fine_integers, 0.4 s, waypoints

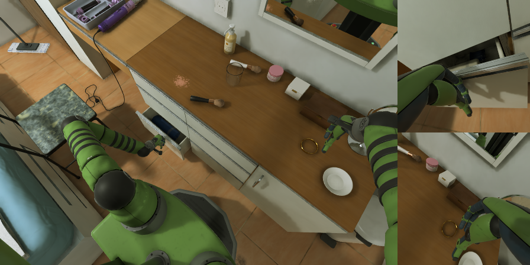R 645 -187 877, -17 -3 -99, 97 16 -17, 44, tips 15 11 146, 23 70 144, 6 70 143. L 352 513 249, 6 2 -100, -90 -43 -6, 5, tips 15 -31 146, 23 -52 144, 6 -50 144. Camera 168 -55 1536, 30 31 -90, 67 -75 -4
64472,-18742,87677,-19570,-23055,1948,4427,1473,1108,14621,2300,7038,14376,631,7032,14326,35206,51335,24939,-26191,16440,-578,457,1508,-3135,14628,2342,-5179,14416,611,-5006,14360

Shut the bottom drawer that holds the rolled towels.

64453,-18757,87685,-19563,-23051,1942,4442,1474,1013,14575,2296,7034,14379,639,7114,14324,43662,51409,25129,-26132,16586,-483,804,1515,-3106,14628,2347,-5071,14419,669,-5663,14523
